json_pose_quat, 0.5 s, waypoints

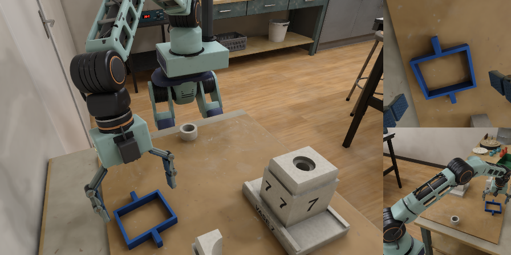R 661 -302 880, 19 6 -98, -25 97 1, 138. Base. Camera 1015 -287 1308, -78 23 -58, 31 95 -4
{"arm": {"position": [0.661, -0.302, 0.880], "rotation": [0.101, -0.123, 0.987, 0.018], "gripper": 0.138}, "base": [0.000, 0.000, 0.000]}

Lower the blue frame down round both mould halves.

{"arm": {"position": [0.663, -0.302, 0.827], "rotation": [0.102, -0.122, 0.987, 0.016]}}
